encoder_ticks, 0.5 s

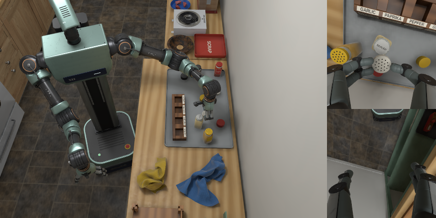R joints 46 -17 67 -13 -114 -83, 612 -99 955, 0 0 -100, 0 100 0, 126, tips 0 -75 146, 12 74 147, -12 74 147. L joints 22 61 80 58 -107 -19, 459 593 988, 0 -1 -100, -99 16 -1, 32, tips 0 26 130, 12 -23 131, -12 -23 131. Torso joints 731. Base. Camera 1190 119 2309, -53 16 -83, 31 95 -1
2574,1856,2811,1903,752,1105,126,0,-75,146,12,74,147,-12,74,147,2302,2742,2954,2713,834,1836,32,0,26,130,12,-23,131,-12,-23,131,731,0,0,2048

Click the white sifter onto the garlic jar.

2575,1856,2808,1904,753,1106,126,0,-75,146,12,74,147,-12,74,147,2156,2826,3109,2793,955,1971,18,0,17,126,12,-15,128,-12,-15,128,731,0,0,2048
